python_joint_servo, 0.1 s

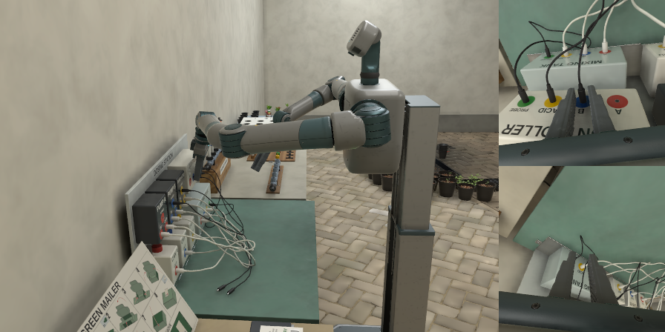R joints 58 88 -81 127 69 -37 9, 498 -400 195, 47 33 -82, -58 82 0, 22. L joints 83 0 -86 68 73 -75 70, 717 -150 243, 24 -20 -95, 1 98 -21, 22. Torso joints 827. Base. Camera 287 1671 887, 11 -94 -31, -99 -11 -3
right.servo_j([1.008, 1.539, -1.418, 2.209, 1.207, -0.643, 0.153])
right.gripper.move(0.022)
left.servo_j([1.443, -0.005, -1.498, 1.186, 1.275, -1.306, 1.217])
left.gripper.move(0.022)
torso.move(0.827)
base.move(0.000, 0.000, 0.000)

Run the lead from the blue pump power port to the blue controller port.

left.servo_j([1.443, -0.006, -1.498, 1.185, 1.276, -1.307, 1.216])
